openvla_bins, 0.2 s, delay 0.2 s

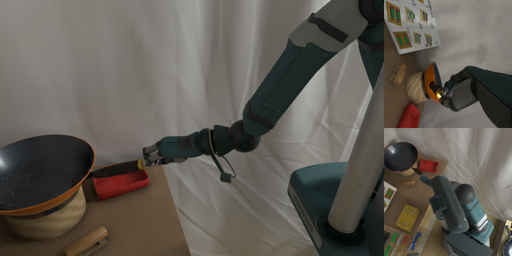R -95 84 743, -61 38 70, -79 -23 -57, 8, tips 16 36 123, 23 60 125, 6 57 123. Base. Camera 1468, 1 -85 -52

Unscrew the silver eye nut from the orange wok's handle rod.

129 130 129 209 109 105 14 128 126 129 128 129 129 128 129 129 128 128 128
